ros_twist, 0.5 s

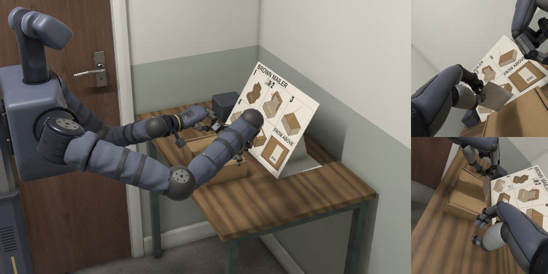R 626 -153 142, 0 0 -100, 24 97 0, 20, tips 15 30 124, 23 64 125, 6 64 126, -10 40 66, -21 39 60. L 605 15 182, 69 25 -67, -69 -1 -72, 0, tips 16 -41 123, 23 -57 125, 7 -53 125, -10 -42 59, -22 -40 54. Base. Camera -77 -1608 1140, 33 81 -49, 93 -38 0

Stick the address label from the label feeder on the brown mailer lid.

right_twist: {linear: {x: 0.000, y: 0.000, z: 0.000}, angular: {x: 0.00, y: 0.00, z: 0.00}}
right_gripper: {position: 0.020}
right_thumb: {thumb_x: 0.000, thumb_y: 0.000, thumb_z: 0.000}
right_index: {index_x: 0.000, index_y: 0.000, index_z: 0.000}
right_middle: {middle_x: 0.000, middle_y: 0.000, middle_z: 0.000}
right_ring: {ring_x: 0.000, ring_y: 0.000, ring_z: 0.000}
right_little: {little_x: 0.000, little_y: 0.000, little_z: 0.000}
left_twist: {linear: {x: -0.006, y: -0.014, z: 0.000}, angular: {x: 0.00, y: 0.00, z: 0.00}}
left_gripper: {position: 0.000}
left_thumb: {thumb_x: 0.000, thumb_y: 0.000, thumb_z: 0.000}
left_index: {index_x: 0.000, index_y: 0.000, index_z: 0.000}
left_middle: {middle_x: 0.000, middle_y: 0.000, middle_z: 0.000}
left_ring: {ring_x: 0.000, ring_y: 0.000, ring_z: 0.002}
left_little: {little_x: 0.001, little_y: 0.000, little_z: 0.002}
cmd_vel: {linear: {x: 0.000, y: 0.000}, angular: {z: 0.000}}
